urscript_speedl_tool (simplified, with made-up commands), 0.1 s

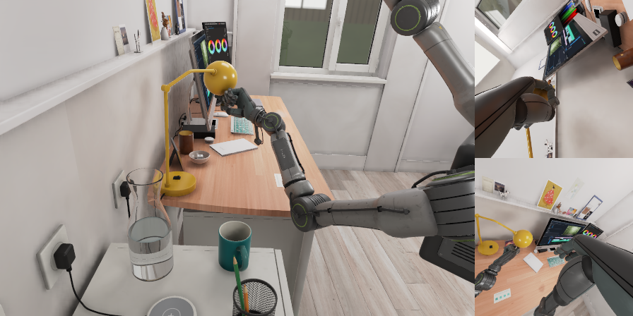R 259 -68 1153, 0 100 0, -71 0 70, 114, tips 18 -13 147, 25 124 148, 5 125 149, -15 125 145, -33 123 122. L -68 322 1148, -100 -5 4, -5 33 -94, 0, tips 39 -93 113, 35 -130 145, 7 -48 76, -12 -45 70, -26 -45 65. Camera 629, 2 43 90, 100 -5 0

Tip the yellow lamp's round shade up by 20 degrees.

right: speedl(in_tool([0.000, 0.000, 0.000, 0.00, 0.00, 0.00]), a=5)
right: rq_move(0)
right: set_thumb([0.000, 0.000, 0.000])
right: set_index([0.000, 0.000, 0.000])
right: set_middle([0.000, 0.000, 0.000])
right: set_ring([0.000, 0.000, 0.000])
right: set_little([0.000, 0.000, 0.000])
left: speedl(in_tool([0.000, -0.001, -0.003, 0.00, 0.00, 0.00]), a=5)
left: rq_move(255)
left: set_thumb([0.000, 0.000, 0.000])
left: set_index([0.000, 0.000, 0.000])
left: set_middle([0.000, 0.000, 0.000])
left: set_ring([0.000, 0.000, 0.000])
left: set_little([0.000, 0.000, 0.000])
